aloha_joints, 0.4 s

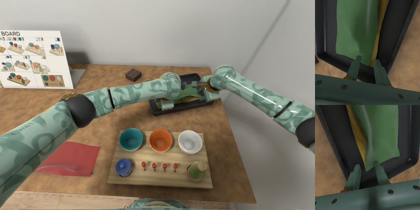R joints 62 37 -63 83 74 -81 -40, 613 -228 40, 39 9 -91, 89 23 40, 32. L joints 73 1 -84 71 72 -101 25, 562 -24 42, 39 8 -92, -89 -21 -40, 32. Torso joints 314. Base. Head 0 52. Camera 151 0 543, 62 0 -78, 0 -100 0
[1.266, 0.015, -1.459, 1.236, 1.253, -1.760, 0.441, 0.29, 1.078, 0.650, -1.099, 1.451, 1.289, -1.408, -0.696, 0.29, 0.314, 0.000, 0.000, 0.000, 0.001, 0.901]

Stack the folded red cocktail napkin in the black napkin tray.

[1.305, 0.037, -1.423, 1.314, 1.358, -1.872, 0.497, 0.29, 1.125, 0.679, -1.093, 1.524, 1.376, -1.517, -0.630, 0.29, 0.314, 0.000, 0.000, 0.000, 0.001, 0.901]
